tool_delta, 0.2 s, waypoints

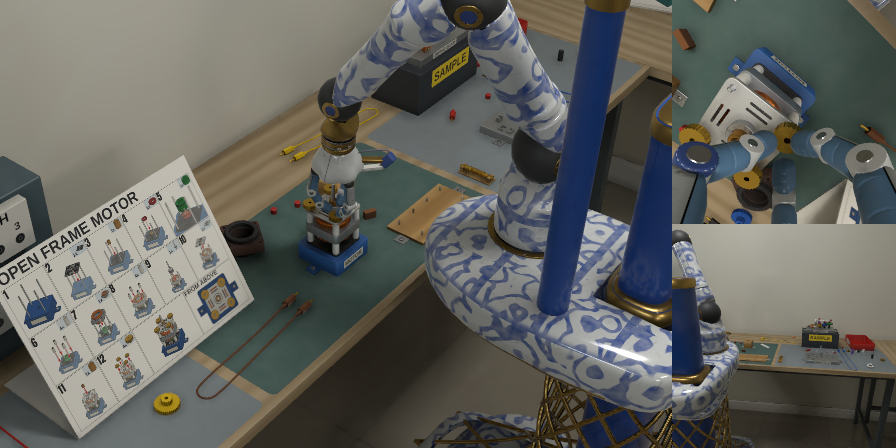R 1 1104 1477, -2 99 15, -48 12 -87, 13, tips 0 -15 146, 12 7 147, -13 7 146. Base. Camera 1257, 0 61 79, 100 0 0

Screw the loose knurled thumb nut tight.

R500500503501501443501i500501500m500500500 B500500500
